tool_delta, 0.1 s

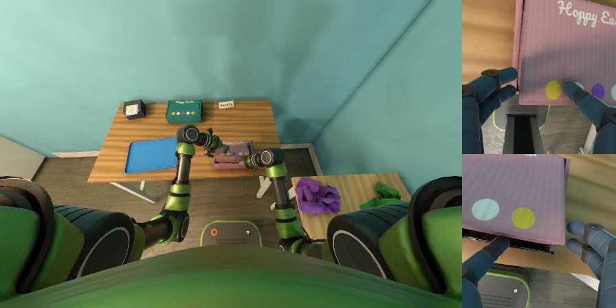R 105 742 386, 3 85 53, 93 -22 29, 67, tips 0 -44 145, 12 40 146, -12 40 146. L -68 712 405, 16 98 14, 98 -17 7, 53, tips 0 36 145, 12 -33 146, -12 -34 146. Base. Head 0 61. Camera 848, 0 87 49, 100 0 0

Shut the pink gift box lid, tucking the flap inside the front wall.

R499500502499500500499t500501501i500500500m500500500 L499500501504500502506t500502500i500495501m500496501 E499500
